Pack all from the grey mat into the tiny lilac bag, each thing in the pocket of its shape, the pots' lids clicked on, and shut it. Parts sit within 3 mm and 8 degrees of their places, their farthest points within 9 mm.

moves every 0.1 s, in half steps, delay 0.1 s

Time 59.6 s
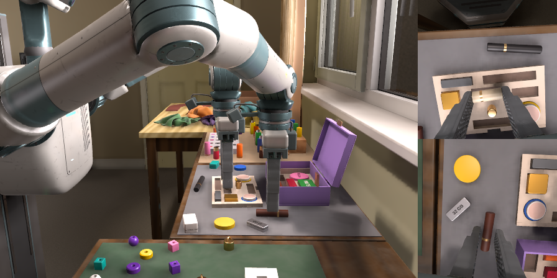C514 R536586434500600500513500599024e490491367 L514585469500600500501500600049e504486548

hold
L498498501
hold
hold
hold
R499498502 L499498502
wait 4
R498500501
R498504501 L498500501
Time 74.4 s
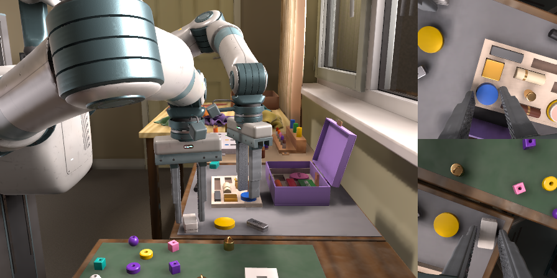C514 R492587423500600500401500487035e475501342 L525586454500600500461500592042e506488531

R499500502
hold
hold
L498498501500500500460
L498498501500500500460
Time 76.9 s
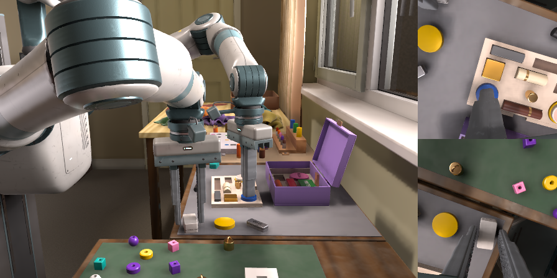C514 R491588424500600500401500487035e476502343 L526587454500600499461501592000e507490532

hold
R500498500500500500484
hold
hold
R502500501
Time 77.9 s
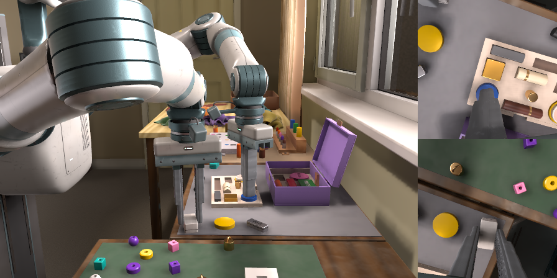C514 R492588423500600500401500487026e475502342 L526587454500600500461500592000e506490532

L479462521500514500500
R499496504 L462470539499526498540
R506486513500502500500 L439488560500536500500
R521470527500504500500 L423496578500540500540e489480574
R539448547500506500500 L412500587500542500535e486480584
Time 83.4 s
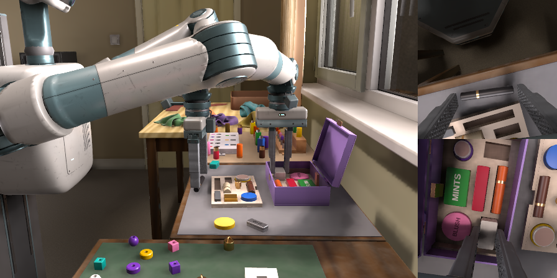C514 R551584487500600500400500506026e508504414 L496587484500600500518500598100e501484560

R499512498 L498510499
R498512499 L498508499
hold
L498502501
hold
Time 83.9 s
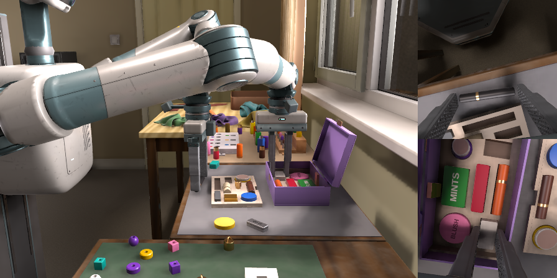C514 R551587487500600500400500506026e509505414 L496589484500600500518500598100e501485560

hold
hold
hold
hold
R499498498500500500510 L499498498500500500484
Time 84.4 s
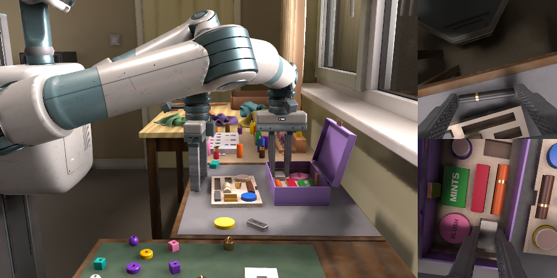C514 R551587487500600500400500506026e509505414 L496589484500600500518500598100e502485560

R499498498500500500504
hold
R498498501
R498490501500502500500 L498492499
R498474501 L498482499
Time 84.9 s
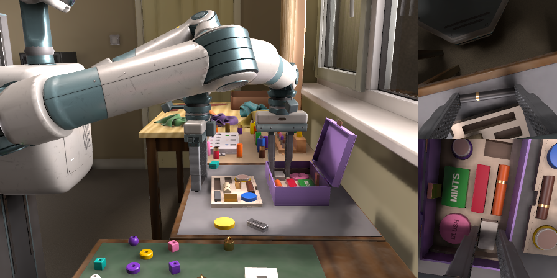C514 R551587487500600500400500506030e509505414 L496589484500600500518500598090e502485560

R501450496502510499500 L502472499500498500500
R504428486504524499500e488460487 L508470498500494500500
R510412478506538498500 L525476492500488500500
R516404470508544498500 L548486486500484500500
R521402466508546498500 L559498482500480500500
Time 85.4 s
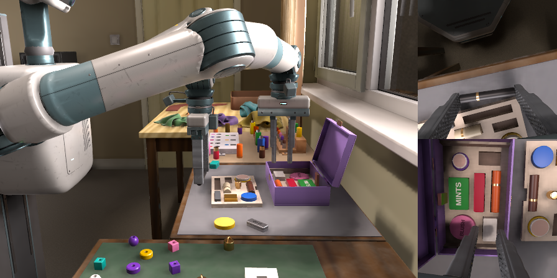C514 R552572484501600503403500524030e506497411 L500584483500600500513500599090e500483560

R525402465508548498500 L556508483500480500500
R526400467508548498500e480454483 L538510488499484498500
R526400469507548496500e478450488
R529402470507548496504
R529410472505546496500
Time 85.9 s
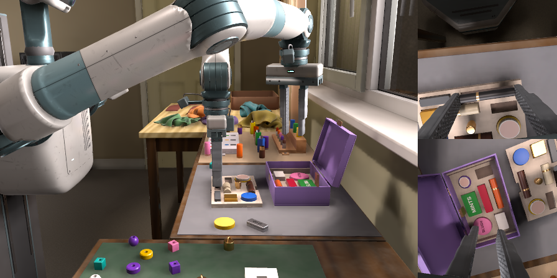C514 R558553478505600507416500554030e502488406 L508586480500600500503500600090e502486559

R532430476505546494500
R535456477505546494500
R535478479505548494505
R536490481505548494500e497494505
R537496485504548493500e498496509
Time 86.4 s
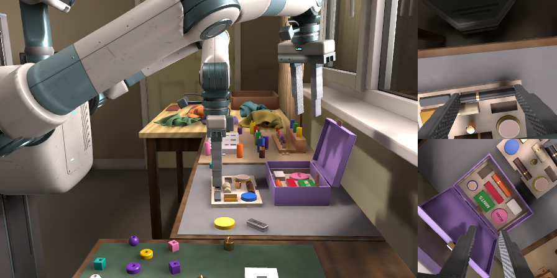C514 R565542473511599508440500580039e499482406 L508586480500600500503500600090e502486559

R538498488503546491500e498496513
R539498490503546491500e501500518
R539498492503548491500e503500524
R540496494502548491500e503502530
R541498496502548491500e505504536
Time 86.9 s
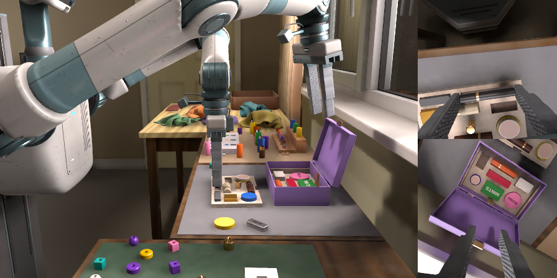C514 R574542470519598506471500596039e499481408 L508586480500600500503500600090e502486559

R537500497502546491500e506504540
R531504499502546491500
R523510499500538494500
R513516500501524496500
R504516499 L499498498
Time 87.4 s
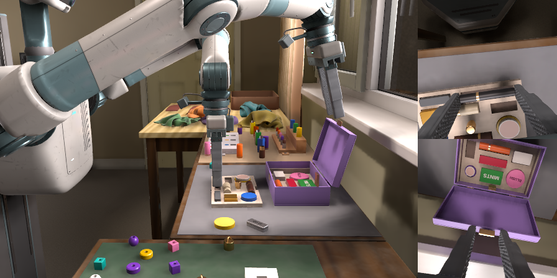C514 R581543470525597499504500600039e499481415 L508586480500600500503500600090e502486559

R499510498499504498500
R498502499
hold
hold
hold
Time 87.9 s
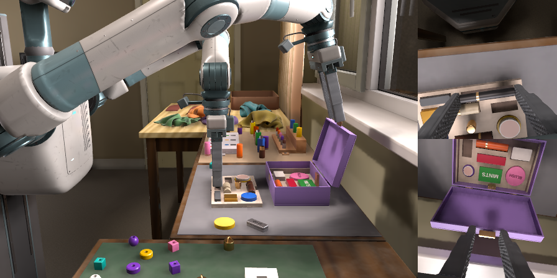C514 R582545470526597498507500600039e500482416 L508586480500600500503500600090e502486558

hold
hold
hold
hold
hold
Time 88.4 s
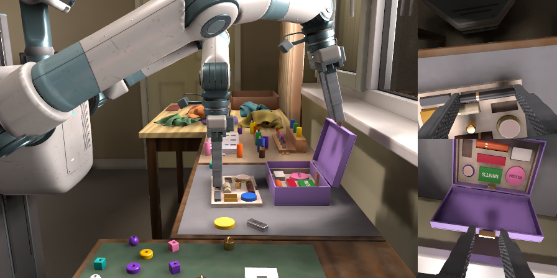C514 R582545470526597498507500600039e500482416 L508586480500600500503500600090e502486558

hold
hold
hold
hold
hold
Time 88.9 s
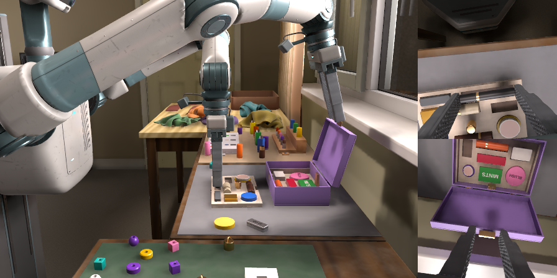C514 R582545470526597498507500600039e500482416 L508586480500600500503500600090e502486558

L498502501
L496504501
L496508501e503502495
L498510499
L498512499
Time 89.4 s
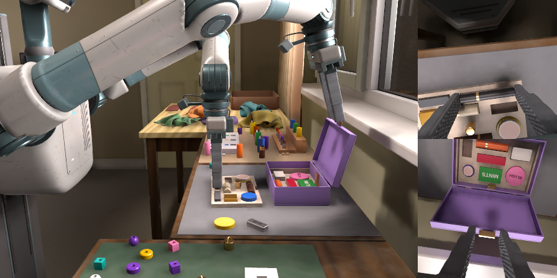C514 R582545470526597498507500600039e500481416 L508587480500600500503500600090e502485558

L498510499
hold
hold
hold
hold
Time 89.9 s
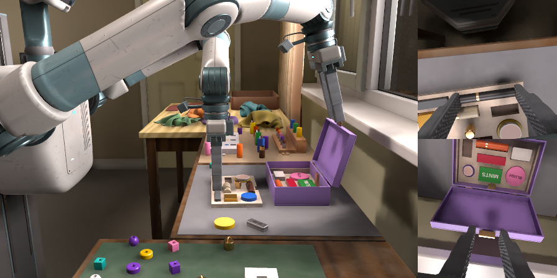C514 R582545470526597498507500600039e500481416 L508589480500600500503500600090e503486558

hold
hold
hold
hold
hold
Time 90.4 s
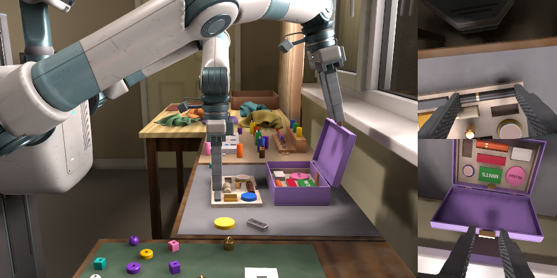C514 R582545470526597498507500600039e500481416 L508589480500600500503500600090e503486558

hold
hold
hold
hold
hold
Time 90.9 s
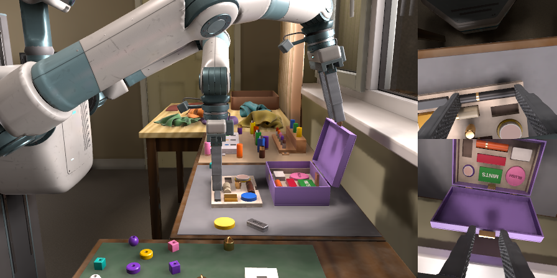C514 R582545470526597498507500600039e500481416 L508589480500600500503500600090e503486558

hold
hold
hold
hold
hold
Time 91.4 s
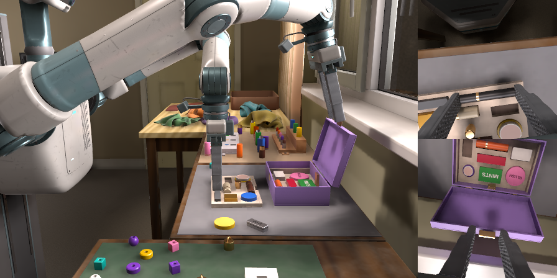C514 R582545470526597498507500600039e500481416 L508589480500600500503500600090e503486558

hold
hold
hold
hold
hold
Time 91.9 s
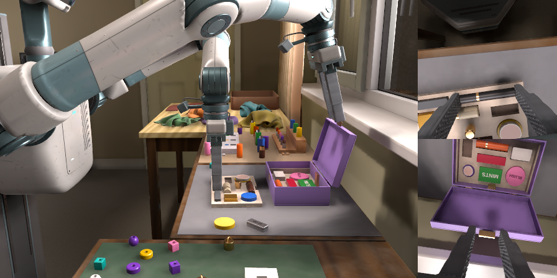C514 R582545470526597498507500600039e500481416 L508589480500600500503500600090e503486558

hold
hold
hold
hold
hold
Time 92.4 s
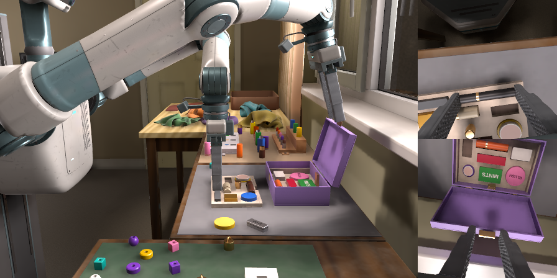C514 R582545470526597498507500600039e500481416 L508589480500600500503500600090e503486558

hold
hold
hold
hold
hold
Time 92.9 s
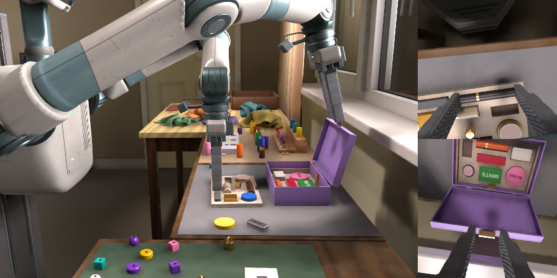C514 R582545470526597498507500600039e500481416 L508589480500600500503500600090e503486558

L498498499500500500510
L498498499500500500506
hold
hold
R498500499 L500494500
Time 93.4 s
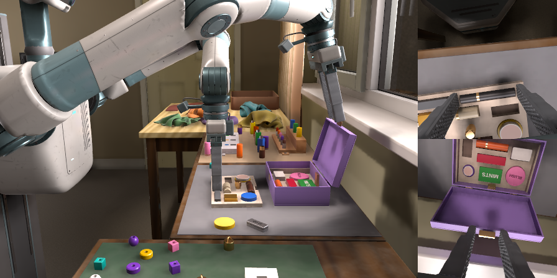C514 R582545470526597498507500600039e500481416 L508588480500600500503500600096e503486558

R498504499 L500480500
R496510499 L501462502
R496514499 L505442503
R496514499 L517436509500502500500
R498510501 L544452522
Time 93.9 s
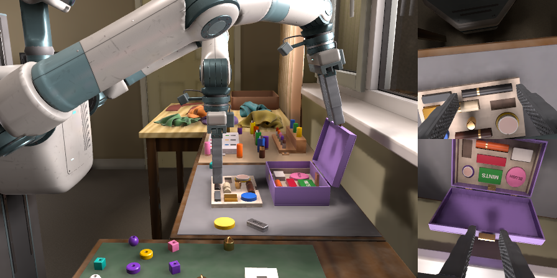C514 R582547470526597498507500600039e500482415 L509580481500600500503500600096e500483560

R500506500500500500485 L574472536500504500488e496512535
R500502500 L598490548e502526535
L613496556500504500481e506532534
L617498556
L618500558502504499489
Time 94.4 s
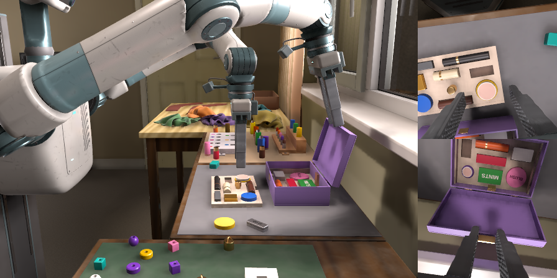C514 R582548470526597498507500600029e500483415 L526577489499600499505501600073e500486566

L618500558501504498500
L620500558501504498488e514536504
L620498560e514534498
L620498560501504498489e519536486
L618498558e521538479
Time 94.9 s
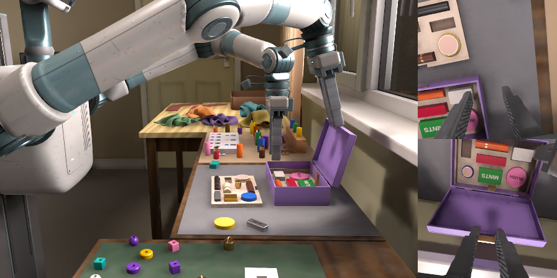C514 R582548470526597498507500600029e500483415 L555577503499600500508501600039e503495569

L617500556501504498500e524542470
L617502554e527546458
L609508550501504498500e529548450
L588514542
L563516529501504498500
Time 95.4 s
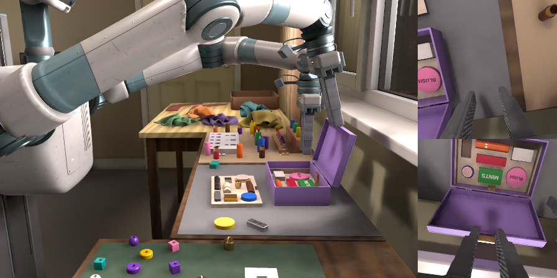C514 R582548470526597498507500600029e500483415 L577578514499600500511501599039e507502564

L532512515
hold
hold
hold
hold
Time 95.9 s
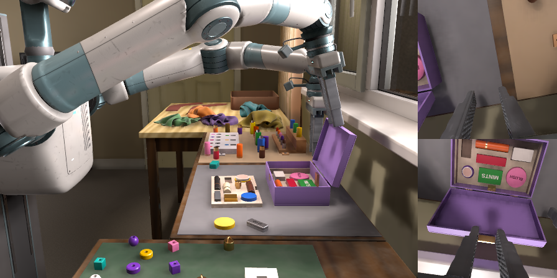C514 R582548470526597498507500600029e500483415 L583580517500600500512500599039e510506559

hold
R487496500501500496500 L499498498
R475494501500500492500
R452492502499500484500
R432492504498500480500e463444455
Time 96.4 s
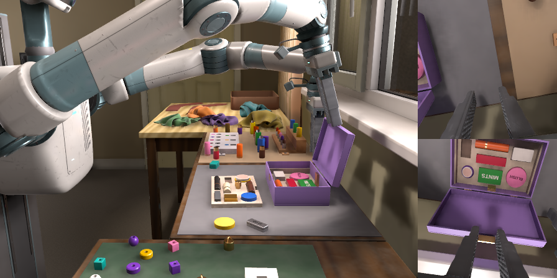C514 R580547470529596498507500600029e499481413 L584580516500600500512500599039e510506559

R420498503499498475500e455436455
R413506503499498475500 L499498498
R416516505498500473500 L511498495
R418524504499500475500 L524498484
R421532503499500477500 L539498457
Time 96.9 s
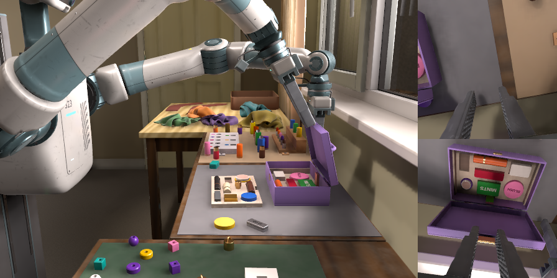C514 R563548471548587497507500600029e489467404 L585580516500600500512500599039e510507558

R426540504499500482500e476470511 L543500428
R432546502e488482516 L523504403
R438550502500500500500e500496515 L494510391
R451544502500500506500 L467524391
R465536500500500508500 L452538397
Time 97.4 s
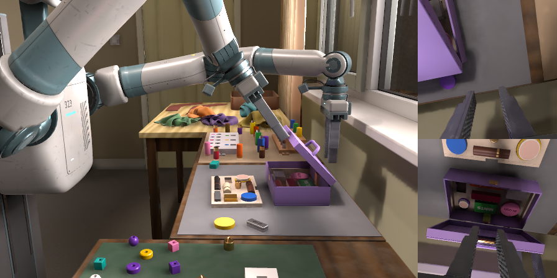C514 R548557472557582497506500600029e483460405 L590581499500600500512500599039e513512538

R481522499 L452538418e500506485
L462528445e499502490
L478512469
L488504487
hold
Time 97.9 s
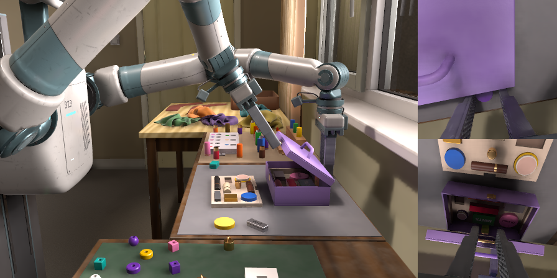C514 R545560473555584497506500600029e484461405 L582588485500600501512499599039e513512535

hold
hold
hold
hold
L498506501
